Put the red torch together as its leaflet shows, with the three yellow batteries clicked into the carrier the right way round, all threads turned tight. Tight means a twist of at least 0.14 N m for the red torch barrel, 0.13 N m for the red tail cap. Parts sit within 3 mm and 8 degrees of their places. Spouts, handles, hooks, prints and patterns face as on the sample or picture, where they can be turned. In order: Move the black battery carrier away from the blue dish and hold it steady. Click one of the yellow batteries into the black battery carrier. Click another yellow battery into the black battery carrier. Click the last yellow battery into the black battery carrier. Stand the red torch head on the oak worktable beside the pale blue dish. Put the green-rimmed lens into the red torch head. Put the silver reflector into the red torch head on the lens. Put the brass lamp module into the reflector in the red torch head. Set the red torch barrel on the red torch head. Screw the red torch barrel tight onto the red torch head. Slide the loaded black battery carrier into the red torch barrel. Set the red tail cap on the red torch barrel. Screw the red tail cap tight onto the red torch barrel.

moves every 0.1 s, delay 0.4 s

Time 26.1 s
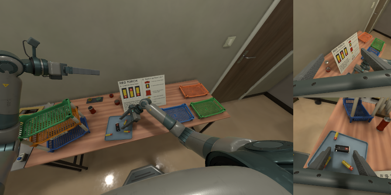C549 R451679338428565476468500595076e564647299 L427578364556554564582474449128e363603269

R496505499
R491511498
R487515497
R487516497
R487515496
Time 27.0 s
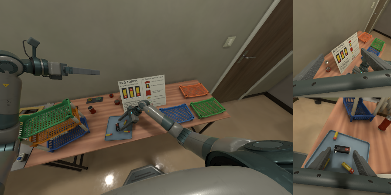C549 R447684337428565476468500595076e560648298 L427578364556554564582474449128e363603269

R496506497
R498503498
hold
hold
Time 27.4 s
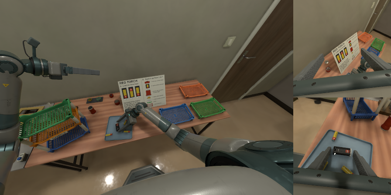C549 R443689336428565475468500595076e556649297 L427578364556554564582474449128e363603269

R501499499500499500500
hold
hold
hold
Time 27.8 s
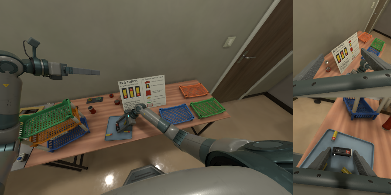C549 R442690335428565476468500595076e555649296 L427578364556554564582474449128e363603269

R501499499500500500460
R501499499500500500460
R501499499500500500460
R501499500500500500490
R501494500501500500490 L503504498499500501460
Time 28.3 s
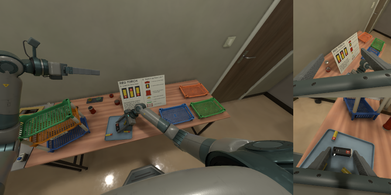C549 R442690335429566475467500594076e555649297 L427578364556553564582474449128e363603269

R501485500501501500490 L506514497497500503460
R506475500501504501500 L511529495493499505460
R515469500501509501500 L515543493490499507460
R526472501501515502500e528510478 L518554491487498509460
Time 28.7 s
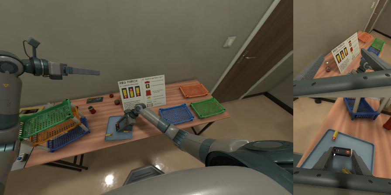C549 R442690335429566475467500594062e555649297 L427578364556554564582474449125e363603269

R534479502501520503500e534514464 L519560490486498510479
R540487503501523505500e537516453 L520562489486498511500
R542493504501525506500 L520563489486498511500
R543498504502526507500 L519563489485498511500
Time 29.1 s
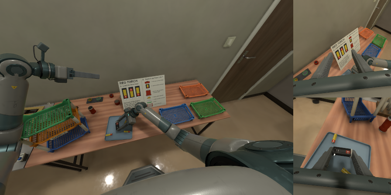C549 R445683336427566481474499596063e561650294 L430589362552562559584475452039e365605269

R543500504502526507500 L519563489485498511500
R544502504502525508500 L518563489486498511500
R544503504501525509500 L519562489486498511500
R543509503501524510500 L518562489486498511500e526518512
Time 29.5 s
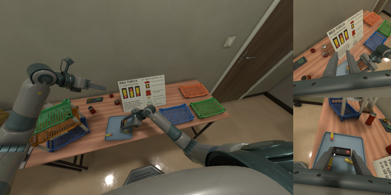C549 R458678337421562502501497600062e574655277 L436610359542577548588478458028e369610272

R542515503502523510500 L518561489486497511500
R536520503502519508500 L518562489486497511500
R526521502501514506500 L517561489487497511500
R515519501501508504500 L517561489487498511500
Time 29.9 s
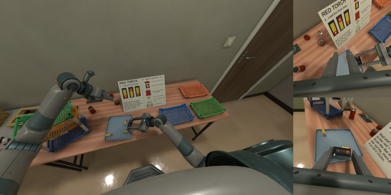C549 R472679339420554527530497595062e582657254 L442632356530589535592483464028e376615276

R507516500 L517561489487498511500
R503513499 L517560489488498511500e526506515
R501509499500501500500 L516557490489498510500e525504515
R500506499 L512548492491498509500
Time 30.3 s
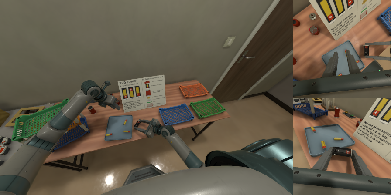C549 R483686340423546544550500587062e585656240 L448654353518596520594489469028e386620280

L509538493493498506500
L506526495496499504500
L503516496498499502500
L502508498499500501500
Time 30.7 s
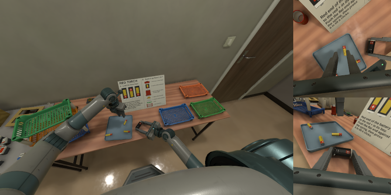C549 R484690340423545546552500586062e585656239 L454675349505600506596497473028e395623284

R500499499
hold
hold
L500499499
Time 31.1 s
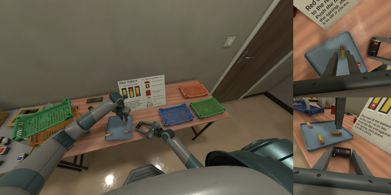C549 R484691340424545546552500586062e585656239 L456684348500600500597500474028e398624285

hold
R499500499 L500499498
hold
L500498498
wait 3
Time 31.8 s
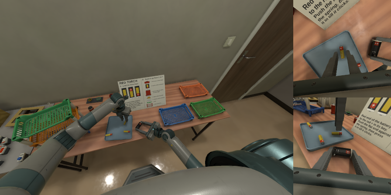C549 R484691340424545546552500586062e585656239 L456685348500600500596500474028e399625285

L499507499
L499514499
L499519498
L499518499
L500514499
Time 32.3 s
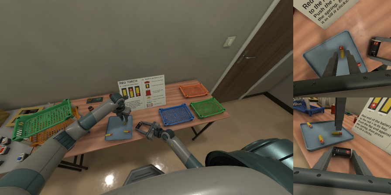C549 R484691340424545546552500586062e585656239 L456684348500600500597500474028e399625285

L500509499
L500504499
L500501499
hold
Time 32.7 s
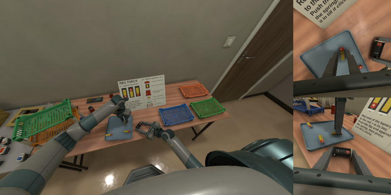C549 R484691340424545546552500586062e585656239 L456691347500600500597500474028e399626284

hold
L500499499500500500472
hold
hold
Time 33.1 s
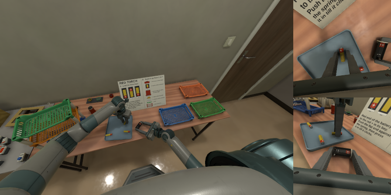C549 R484691340424545546552500586062e585656239 L456693347500600500596500474028e400627284

hold
L500498499
L501490499
L504480499501501500500
L516474497504505498500
L530474495507510496500
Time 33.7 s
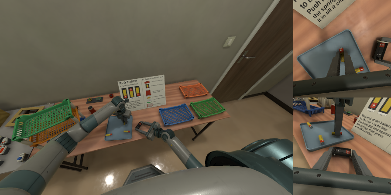C549 R484691340424545546552500586062e585656239 L456693347500600500596500474013e400627284

L545479492511515495500
L552485491513517494500
L548491492513515494500
L538495493510512495500
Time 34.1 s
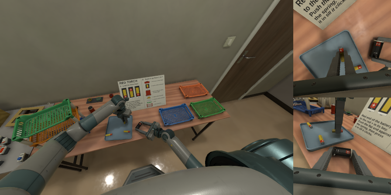C549 R484691340424545546552500586062e585656239 L459686347501600503596500471013e399626284

L525497496507508497500
L516499497504505498500
L508499498502503499500
hold
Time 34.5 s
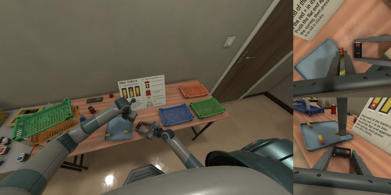C549 R484691340424545546552500586062e585656239 L474682345509598516589500454013e401628284

hold
hold
L506501495
L512502491499500501500
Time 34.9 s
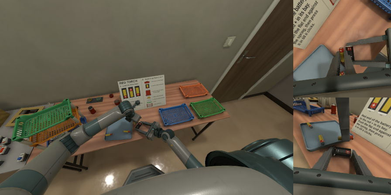C549 R484691340424545546552500586062e585656240 L480682344512597520586500448013e402629283

L516504487
L516505488
L511508490
L506509494
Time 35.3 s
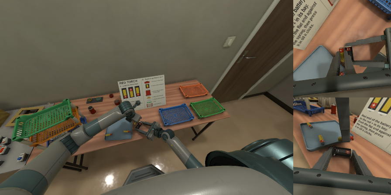C549 R484691340424545546552500586062e585656240 L482682343512597520585500448013e404629283

L502509497
L500507498
L498504496499500500500
L496502493498500501500
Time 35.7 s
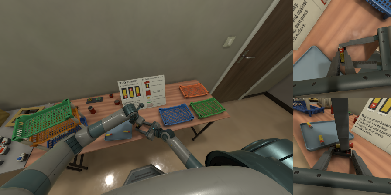C549 R484691340424545546552500586062e585656240 L486684340511597519585500448013e407631283

hold
L497501495498500501500
L498502497494500504500
L499502497490500506500
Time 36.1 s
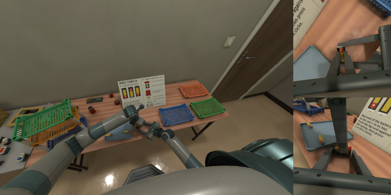C549 R484691340423545546552500586062e585656240 L486686339511598519585500448013e407632282

L499503498486500509500
L499502498486500509500
L499501498489500507500e518489520
hold
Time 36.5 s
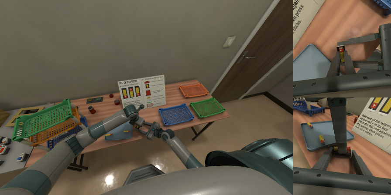C549 R484691340423545546551500586062e585656240 L485687339508599513585500448013e409631284

hold
hold
hold
L499499497499500501510
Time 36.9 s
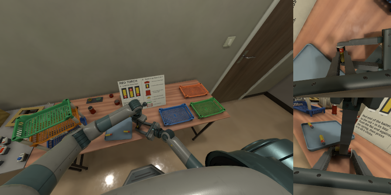C549 R484691339423545546551500586062e585656239 L485688339501600501585500448013e415628290

L499499497499500501507
hold
hold
L500495500e499494506
